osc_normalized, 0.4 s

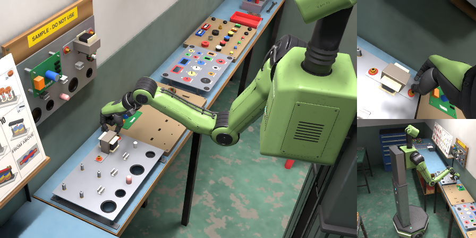R 586 -207 39, 3 7 -100, 96 -27 1, 3, tips 16 35 124, 16 62 125, 7 44 75, -10 40 66. Base. Camera 272 854 1011, 7 -77 -63, -99 -15 8

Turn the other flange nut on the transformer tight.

[0.006, 0.025, -0.001, 0.008, 0.006, 0.022, 0.52, -0.001, -0.028, 0.001, 0.000, 0.000, 0.000, 0.000, 0.000, 0.000, 0.000, 0.000, 0.000, 0.000, 0.000, 0.000]
